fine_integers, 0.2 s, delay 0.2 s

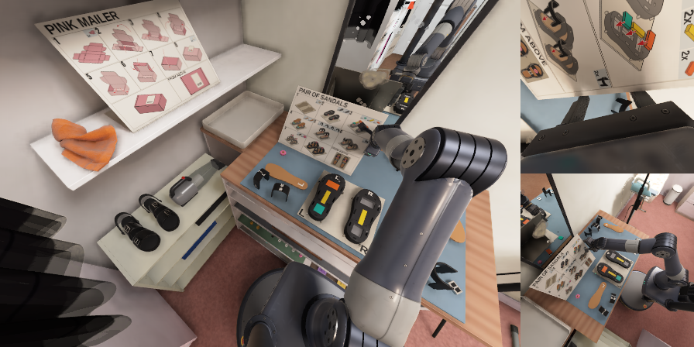R 760 107 145, 66 0 -75, 75 -1 66, 72. Base. Camera 2 195 708, 48 34 -81, 58 -82 0
76042,10676,14489,18168,17944,6798,7219,0,0,0

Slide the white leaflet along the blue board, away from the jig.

76003,18074,14391,18087,18042,6800,7200,-3,-8,6
